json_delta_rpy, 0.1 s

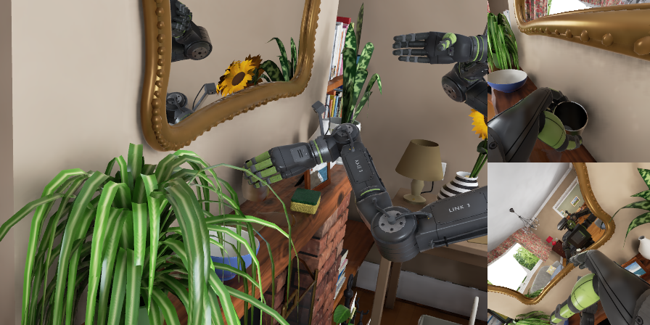R 380 -23 440, 44 89 -8, 90 -44 -3, 96, tips 15 -12 123, 21 106 124, 4 106 125, -13 107 122, -28 104 102. L 680 142 110, 74 -20 -65, -37 -92 -14, 64, tips 15 -10 125, 21 -89 126, 4 -88 125, -12 -85 122, -27 -86 109. Camera 176 1538 581, 35 -89 -29, -92 -39 9

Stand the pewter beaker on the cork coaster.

{"right": {"position": {"x": 0.0, "y": -0.1, "z": 0.0}}, "left": {"position": {"x": -0.6, "y": 23.5, "z": 1.6}, "rotation": {"roll": 0.0, "pitch": 0.0, "yaw": -1.9}, "grip": 0.51}}
